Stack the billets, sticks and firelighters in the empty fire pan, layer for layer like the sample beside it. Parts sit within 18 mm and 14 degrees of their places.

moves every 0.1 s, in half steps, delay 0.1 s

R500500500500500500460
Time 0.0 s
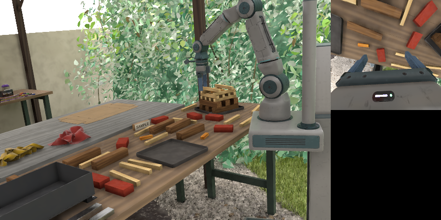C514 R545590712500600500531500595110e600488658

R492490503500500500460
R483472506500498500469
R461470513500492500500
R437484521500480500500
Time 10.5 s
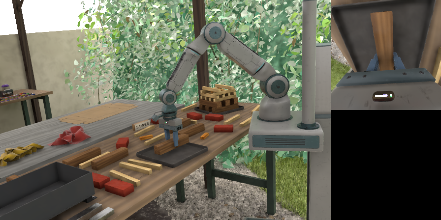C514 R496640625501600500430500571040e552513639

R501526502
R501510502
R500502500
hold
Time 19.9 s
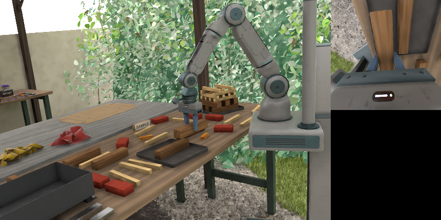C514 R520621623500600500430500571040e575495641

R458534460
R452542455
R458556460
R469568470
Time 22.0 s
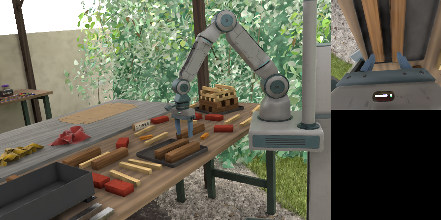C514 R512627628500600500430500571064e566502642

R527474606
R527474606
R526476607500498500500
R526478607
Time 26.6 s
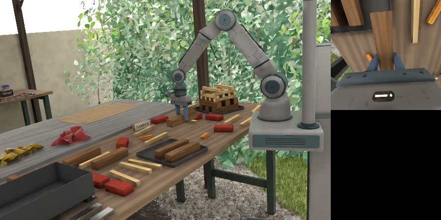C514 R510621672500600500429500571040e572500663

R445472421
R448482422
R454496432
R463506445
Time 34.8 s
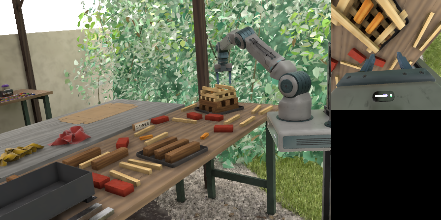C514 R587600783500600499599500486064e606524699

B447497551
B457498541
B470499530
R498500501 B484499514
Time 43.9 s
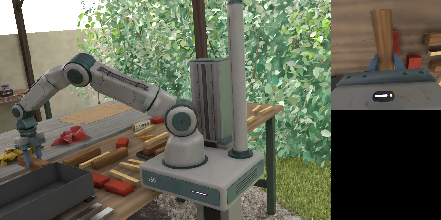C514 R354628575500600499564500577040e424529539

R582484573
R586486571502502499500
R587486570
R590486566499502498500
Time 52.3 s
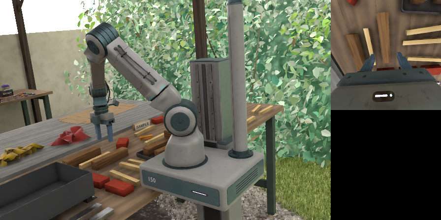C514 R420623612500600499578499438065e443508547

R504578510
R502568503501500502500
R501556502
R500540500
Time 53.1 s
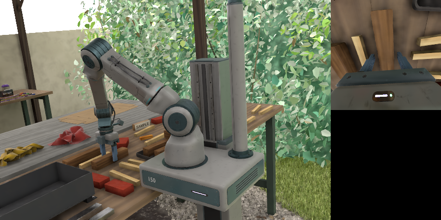C514 R422645614500600500578500438065e435520558

R500500500500500500466
hold
hold
hold
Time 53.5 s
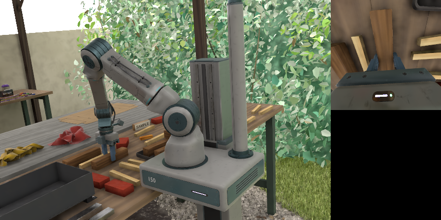C514 R422645614500600500578500438040e435520558

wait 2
R502478499
R504452500500498500500
R517428501500492500500
R534418505500482500500
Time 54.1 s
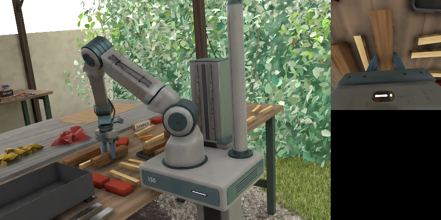C514 R422641614499600500579500438040e437517556

R545426507500472500500
R550444508500466500500
R553460509499462498500
R556466509499460498500
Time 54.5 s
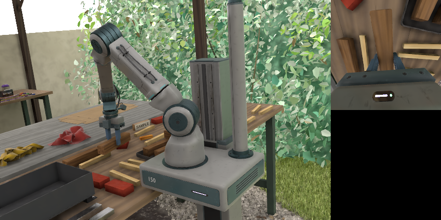C514 R430626615499600500589501454040e447507554

R559472507500460500500
R562476508500462500500
R562480508502462499500
R562484508502462499500
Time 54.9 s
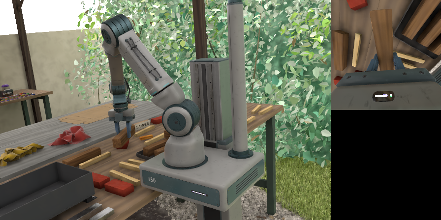C514 R443620617500600499598500481040e457500556

R562486508500462500500
R565488509500462500500
R566490510500460500500
R565492509499460498500
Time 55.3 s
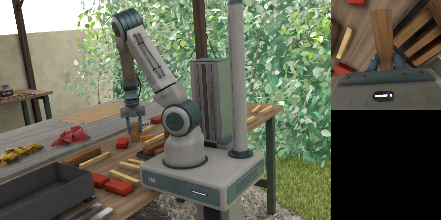C514 R456617619500600499600500509040e466496558

R563494510499462498500
R565496509500462500500
R565496509500462500500
R565498509502462499500
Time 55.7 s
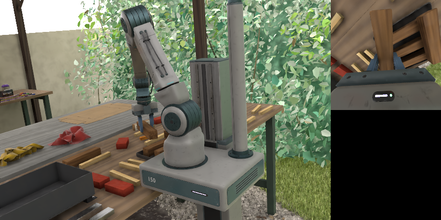C514 R469616621500600499593500537040e474494561

R566502510502462499500
R569504511500462500500
R570508510500468500500
R569512508500476500500
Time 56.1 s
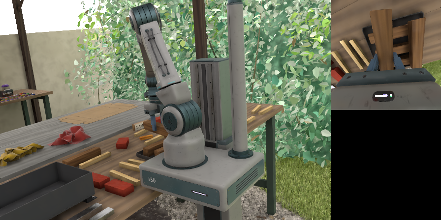C514 R483617623500600499579500562040e481493564

R551520505
R529522505500496500500
R511516502
hold
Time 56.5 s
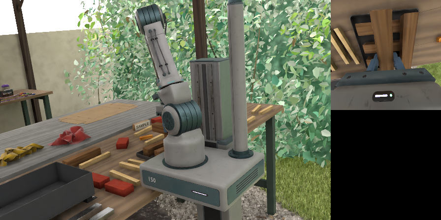C514 R494621624500600499571500570040e485494569

hold
hold
R500516500
R500536500
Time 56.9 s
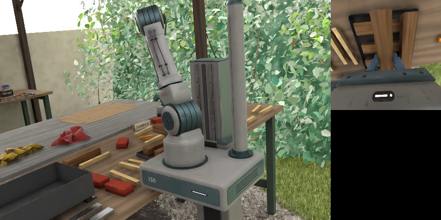C514 R495622624500600499571500570040e485494570

R500548500
R500548500
R500538500
R500528500500498500510
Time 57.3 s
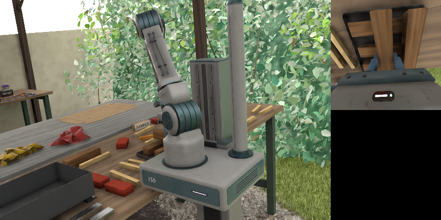C514 R495631624500600499571500570040e483498577

hold
hold
hold
R500500500
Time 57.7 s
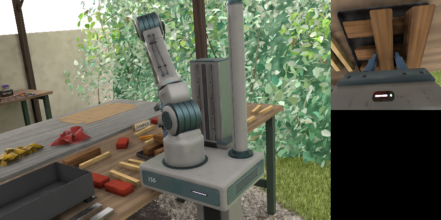C514 R495634624500600499571500571050e483500580

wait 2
R500478500
R497454499500502500514
R486432497
R469424496500504500500
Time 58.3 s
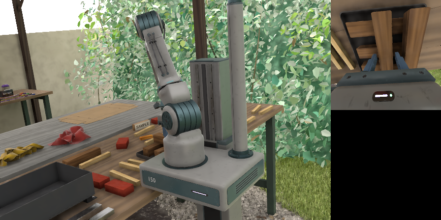C514 R494630625500600499571500570064e483498576

R443432496500516500500
R420448497500528500500
R410468496499534498500
R407480495500536500500
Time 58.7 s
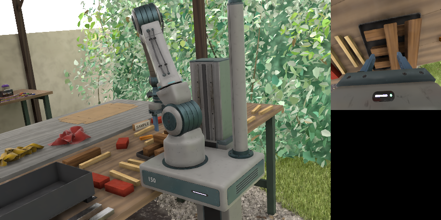C514 R484616624500600500578500562064e481492564

R409488494500538500500
R409492494500538500500
R409496494498538501500
R409498494498538501500
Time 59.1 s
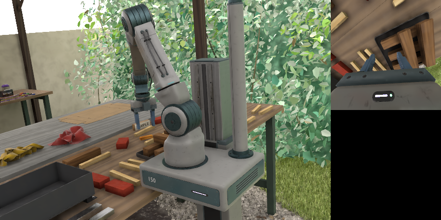C514 R464613623501600500592499539064e473494559

R409500494500538500500
R407500495501538502500
R407502495501538502500
R410502496500538500500
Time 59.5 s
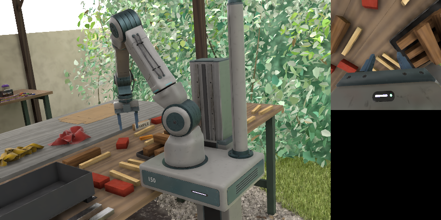C514 R445613621500600499599500512064e462497556

R409504494500538500500
R409504494501538502500
R409504494501538502500
R409502494500538500500
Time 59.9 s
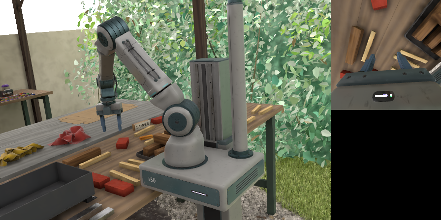C514 R425613620500600500599500484064e451503553

R407504495500538500500
R409504494498538501500
R409504494499538503500
R410504496501536502500
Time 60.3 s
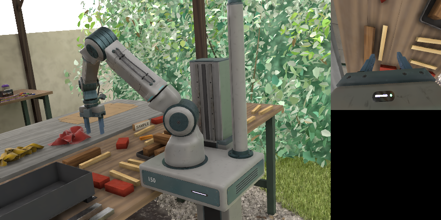C514 R406614619500600499590499457064e440512551

R416504494500528500500
R426502495500518500500
R441500497501510502500
R458500498
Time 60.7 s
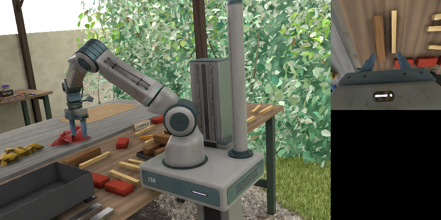C514 R388615618500600499580499439064e432521550

R477500498500502500500
R493500500
hold
hold
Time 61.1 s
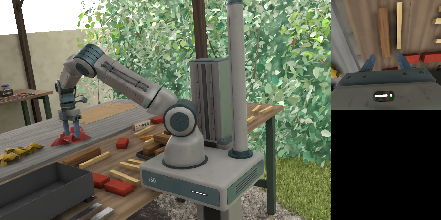C514 R382615618500600499578500437064e429524551

hold
hold
R508520509
R515542519
R519564526
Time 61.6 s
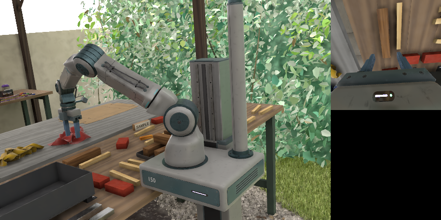C514 R383616618500600500578500438064e429525551

R519574526
R515580519
R508578512
R503568505
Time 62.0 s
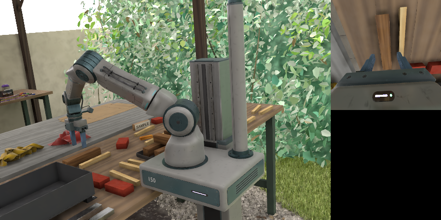C514 R387631623500600499578500437064e427531557

R503556501
R500542500
R500530500
R500514500
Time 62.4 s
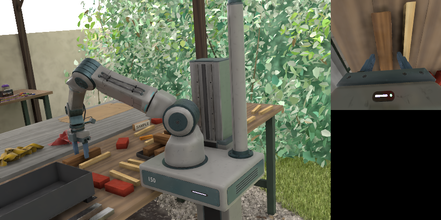C514 R387644624500600499578500437064e424538559

hold
hold
R500500500500500500466
hold
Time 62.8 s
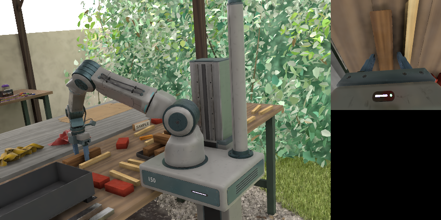C514 R387646624500600499578500437064e424539560

hold
hold
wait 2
R502476499
R506450498501498502500
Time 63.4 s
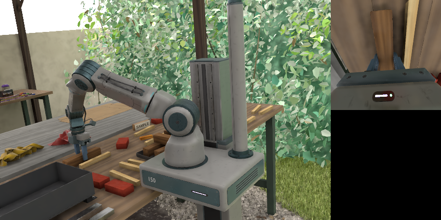C514 R387646624500600499578499437040e424539560

R521424496501492502500
R539416494500484500500
R555424493500472500500
R568440492499464498500
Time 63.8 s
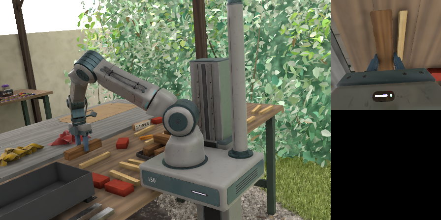C514 R391632623499600500582500442040e428529557

R576456489499462498500
R579466490500460500500
R582474488500460500500
R585478488499460498500
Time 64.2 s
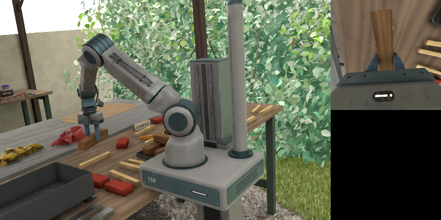C514 R406622621499600500594500467040e439515555

R585482488499460498500
R583484490500460500500
R585488488500462500500
R585490488500462500500
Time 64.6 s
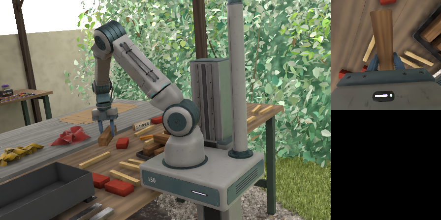C514 R424618619500600499600500496040e451505556

R585492488500460500500
R586492490500460500500
R586494490501460497500
R585496488501460497500
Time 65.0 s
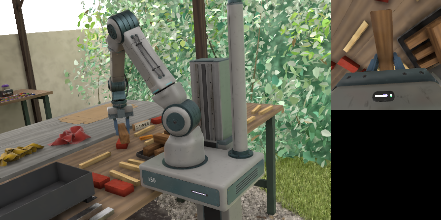C514 R442617617499600499597501525040e463497556

R585498488500462500500
R587500487500462500500
R588502489500460500500
R587504487499462498500
